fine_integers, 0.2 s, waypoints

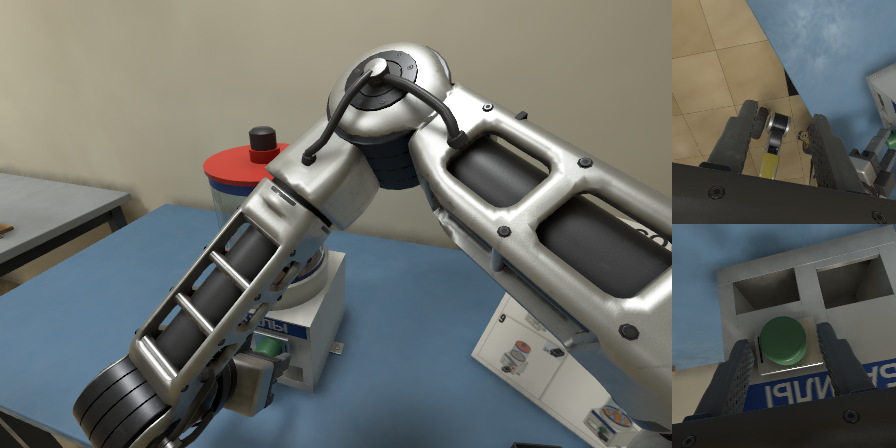R 420 -57 105, 56 -49 -67, 66 75 0, 52. L 519 221 332, 0 0 -100, 11 -99 0, 42. Base. Head -24 30. Camera 123 -37 478, 79 -35 -50, -40 -91 0
42032,-5717,10539,8238,21815,-3659,5229,51889,22077,33205,31360,1762,-7,4243,0,0,0,-4165,5224

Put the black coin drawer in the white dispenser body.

40565,-4692,12069,8899,21976,-3926,5229,51867,22092,33214,31358,1762,-2,4243,2,-1,0,-4156,5223
